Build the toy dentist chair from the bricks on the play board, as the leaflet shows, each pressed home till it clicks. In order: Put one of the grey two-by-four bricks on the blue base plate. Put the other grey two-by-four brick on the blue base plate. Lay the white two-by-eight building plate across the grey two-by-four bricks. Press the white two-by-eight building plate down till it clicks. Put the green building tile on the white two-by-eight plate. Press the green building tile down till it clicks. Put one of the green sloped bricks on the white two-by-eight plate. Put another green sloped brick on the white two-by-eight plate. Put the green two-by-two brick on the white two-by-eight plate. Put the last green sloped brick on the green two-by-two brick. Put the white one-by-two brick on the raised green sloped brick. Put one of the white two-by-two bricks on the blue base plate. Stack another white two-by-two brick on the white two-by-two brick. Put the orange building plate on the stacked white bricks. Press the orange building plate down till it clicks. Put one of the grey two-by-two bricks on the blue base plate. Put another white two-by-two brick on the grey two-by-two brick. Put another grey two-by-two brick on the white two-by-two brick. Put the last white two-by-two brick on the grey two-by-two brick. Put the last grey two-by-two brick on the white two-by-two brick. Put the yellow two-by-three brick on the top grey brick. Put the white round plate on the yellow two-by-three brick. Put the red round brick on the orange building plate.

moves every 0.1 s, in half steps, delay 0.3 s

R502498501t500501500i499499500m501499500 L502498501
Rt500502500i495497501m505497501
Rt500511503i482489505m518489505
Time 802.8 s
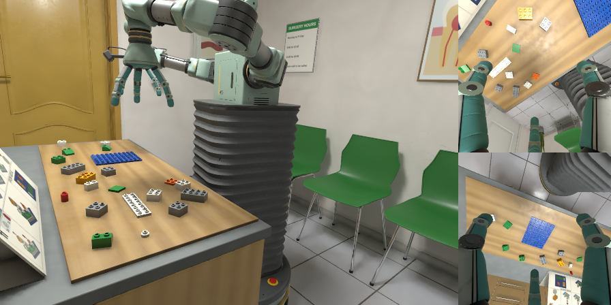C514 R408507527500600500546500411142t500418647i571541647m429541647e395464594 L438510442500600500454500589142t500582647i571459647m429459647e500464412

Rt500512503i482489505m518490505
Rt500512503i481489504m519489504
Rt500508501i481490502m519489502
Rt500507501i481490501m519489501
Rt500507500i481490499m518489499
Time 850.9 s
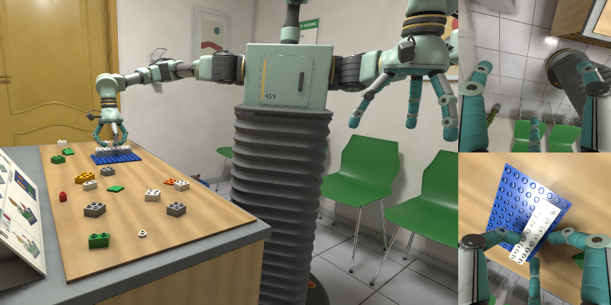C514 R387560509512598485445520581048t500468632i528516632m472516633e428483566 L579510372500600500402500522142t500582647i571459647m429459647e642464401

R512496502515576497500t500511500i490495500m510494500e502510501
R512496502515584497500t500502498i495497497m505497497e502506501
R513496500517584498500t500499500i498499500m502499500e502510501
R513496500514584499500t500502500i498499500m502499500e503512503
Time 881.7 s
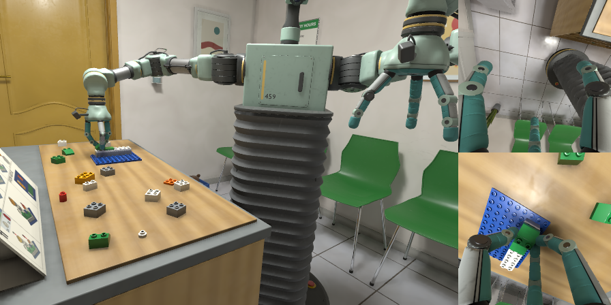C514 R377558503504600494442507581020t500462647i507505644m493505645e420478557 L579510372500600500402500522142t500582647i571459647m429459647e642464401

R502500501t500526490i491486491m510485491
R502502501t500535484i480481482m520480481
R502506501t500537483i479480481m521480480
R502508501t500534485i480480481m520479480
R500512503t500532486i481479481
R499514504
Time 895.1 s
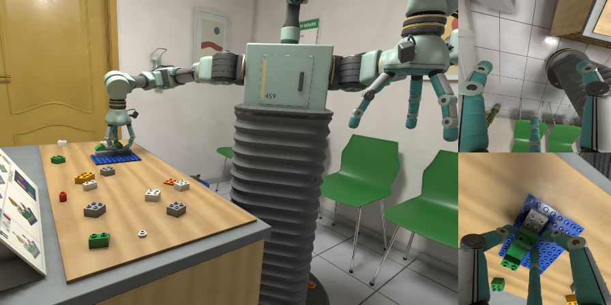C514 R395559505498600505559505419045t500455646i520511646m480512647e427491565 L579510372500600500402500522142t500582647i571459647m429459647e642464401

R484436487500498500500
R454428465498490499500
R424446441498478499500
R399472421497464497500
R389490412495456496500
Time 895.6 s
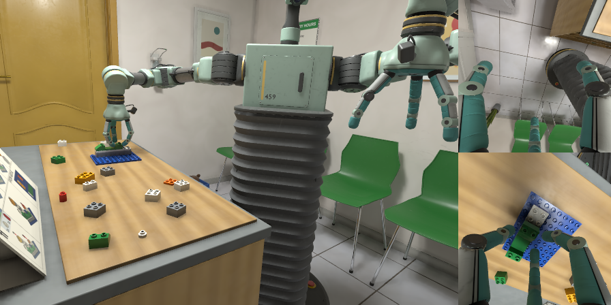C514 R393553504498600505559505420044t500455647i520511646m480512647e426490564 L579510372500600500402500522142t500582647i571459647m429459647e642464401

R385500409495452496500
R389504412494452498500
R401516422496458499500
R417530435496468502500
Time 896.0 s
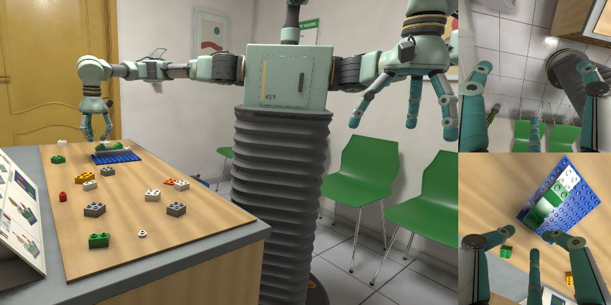C514 R376548490500600503575502434044t500455647i520511646m480512647e416485550 L579510372500600500402500522142t500582647i571459647m429459647e642464401

R444542457497482503500
R470546480
R490536497
R499522502
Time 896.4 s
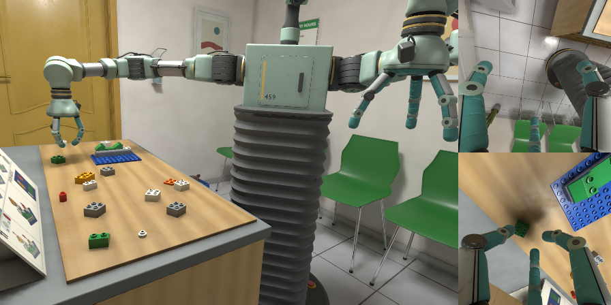C514 R358552477501600500588499453044t500455647i520511646m480512647e407483530 L579510372500600500402500522142t500582647i571459647m429459647e642464401

R502508501500500500500
hold
hold
hold
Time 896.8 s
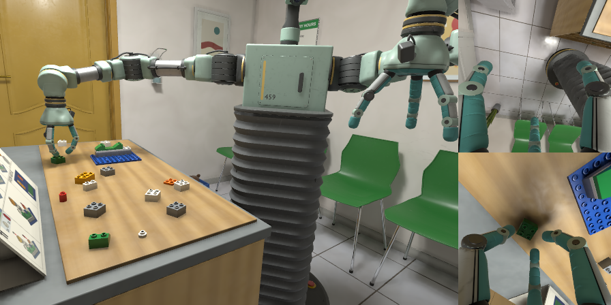C514 R356559475500600500589500454044t500455647i520511646m480512647e405483524 L579510372500600500402500522142t500582647i571459647m429459647e642464401

hold
R502522501t500504500i497498500m504498500
R500542503t500505500i496498500
R500544503t500505500m504497500
R502524501t500505500i496498500m505497500
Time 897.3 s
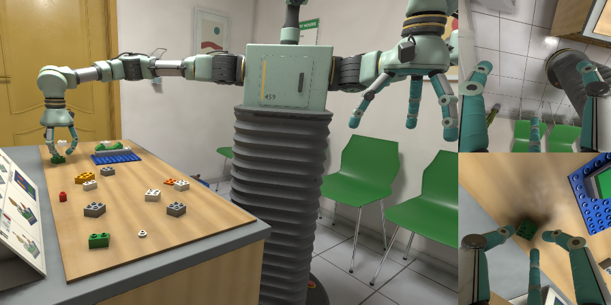C514 R356559475500600500589500455044t500455647i520511646m480512647e405483523 L579510372500600500402500522142t500582647i571459647m429459647e642464401

Rt500505500i496498500
Rt500505500i496498500m505497500
Rt500501500i496497500m505497500
Rt500499500i496497500m500499500
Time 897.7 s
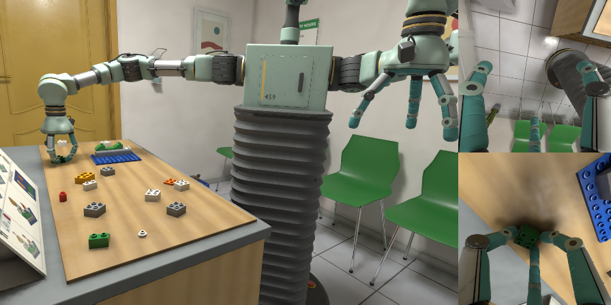C514 R355566475500600500589500455035t500461647i516509646m484509647e405484521 L579510372500600500402500522142t500582647i571459647m429459647e642464401

Ri495497500
Rt500503499i498499499m504497498
Rt500508498i494496495m510494495
Rt500512497i489493492m515492492
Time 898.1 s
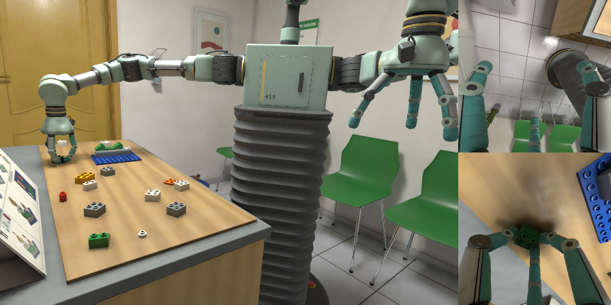C514 R355566475500600500589500455028t500462647i512507647m488507648e405484521 L579510372500600500402500522142t500582647i571459647m429459647e642464401

Rt500514496i489492492m513492492
R503490503t500513497i491493495
R503456503
R509420508499502502500i492493495
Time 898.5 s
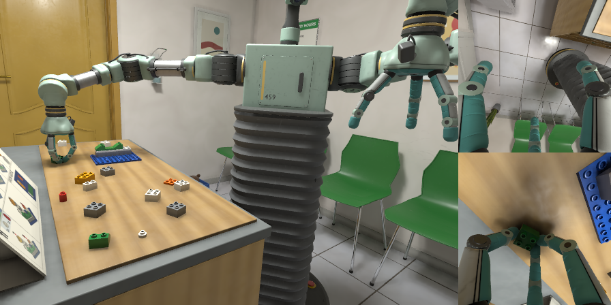C514 R355566475500600500589500455021t500463646i507506644m494506645e405484521 L579510372500600500402500522142t500582647i571459647m429459647e642464401

R540402530499508502500e519500572
R575410556500516500500e532506606
R605438583500528500500e546512630
R622464594500538500500e558516632
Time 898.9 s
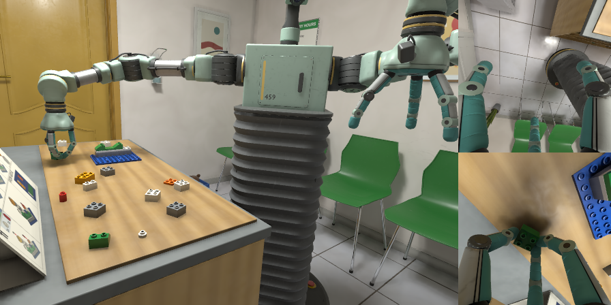C514 R356560475500600500589500454019t500463647i506506644m494506644e405483523 L579510372500600500402500522142t500582647i571459647m429459647e642464401

R630484600498544499500e569516631
R633492600500544497500e580522627
R629494598500542497500m507492495
R622496591500536497500
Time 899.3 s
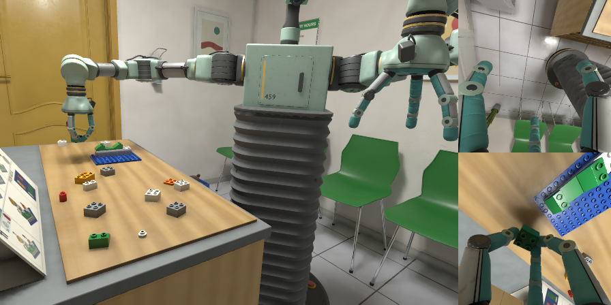C514 R371548487499600500582501442019t500463647i506506644m495506644e412485544 L579510372500600500402500522142t500582647i571459647m429459647e642464401

R599506575500528497500
R574516555500518497500
R543524533m509492494
R523526516
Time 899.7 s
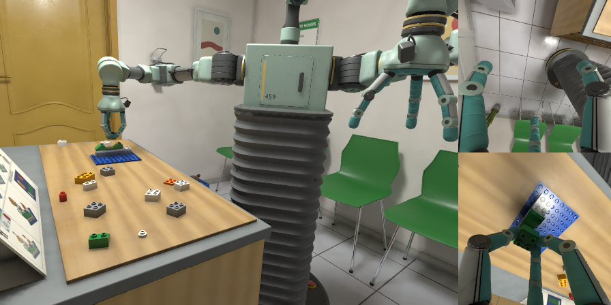C514 R392547503499600499565500424020t500463647i506506644m494506645e427488566 L579510372500600500402500522142t500582647i571459647m429459647e642464401

R508524506
R503522503
R503516503e500514497
R503510503e500514497
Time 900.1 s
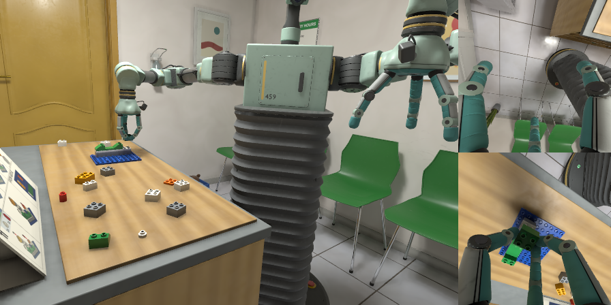C514 R402551511500600499559499419019t500463647i506506644m494506645e435490573 L579510372500600500402500521142t500582647i571459647m429459647e642464401

R503506503
hold
R502500501
hold
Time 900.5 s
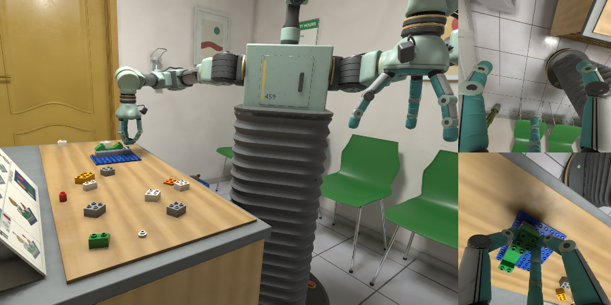C514 R403555511500600499559499419019t500463647i506506644m495506645e436493573 L579510372500600500402500522142t500582647i571459647m429459647e642464401

hold
R494500495506502502500
R486504489511502506500
R486506489
hold
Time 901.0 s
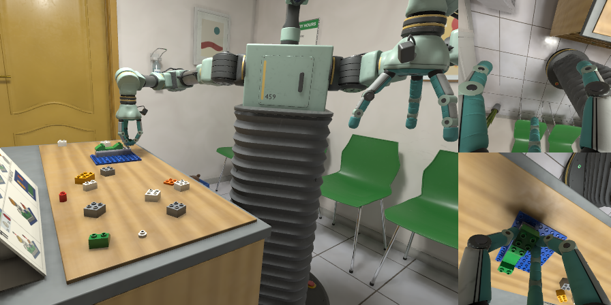C514 R402555511500600499559499419019t500463647i506506644m495506645e436493573 L579510372500600500402500522142t500582647i571459647m429459647e642464401

R500502500
R503502503
R503502503
R502504501
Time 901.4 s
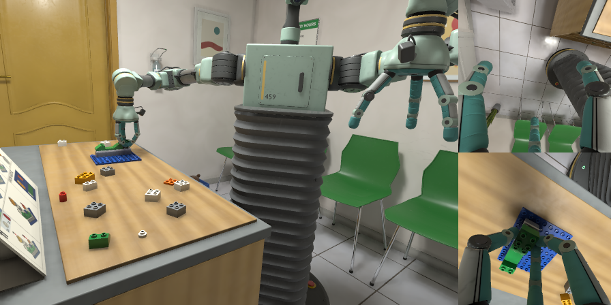C514 R400557509498600504558504418019t500463647i506506644m495506645e432492570 L579510372500600500402500522142t500582647i571459647m429459647e642464401

hold
R502502501
hold
hold
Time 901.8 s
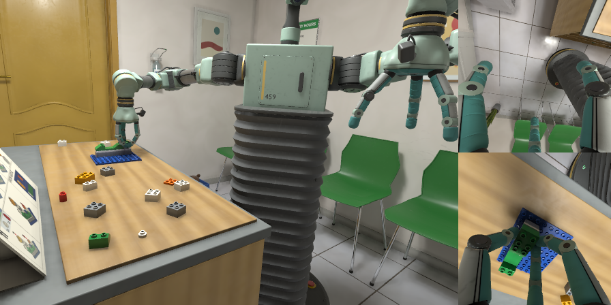C514 R400557510498600504558504419019t500463647i506506644m495506645e432493570 L579510372500600500402500522142t500582647i571459647m429459647e642464401

hold
R502502501t500520494i484489488m516488487
R502504501t500530488i475484477m526483476
R502506501t500531487i474483476m527482475
R502510501i474483476
R502512501
R500516503
